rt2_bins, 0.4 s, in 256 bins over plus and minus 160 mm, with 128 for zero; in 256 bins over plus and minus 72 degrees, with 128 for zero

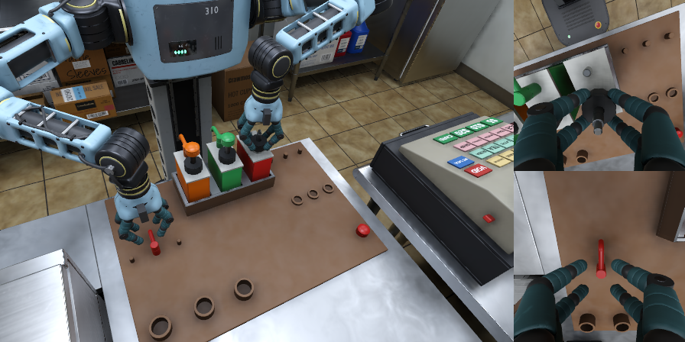R 462 -253 83, 7 0 -100, 0 100 0, 28, tips 18 -22 131, 19 22 131, -19 22 131, -19 -22 131. L 380 54 165, 0 -1 -100, 33 94 -1, 20, tips 19 18 130, 19 -19 130, -19 -18 130, -19 17 130. Base. Camera 862 -257 703, -55 36 -75, 46 88 9

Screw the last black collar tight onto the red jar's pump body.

0 128 128 128 128 128 128 190 128 128 128 128 128 128 128 128 128 128 128 128 128 128 126 128 128 93 243 128 130 128 128 126 130 128 125 129 128 130 129 128 128 128
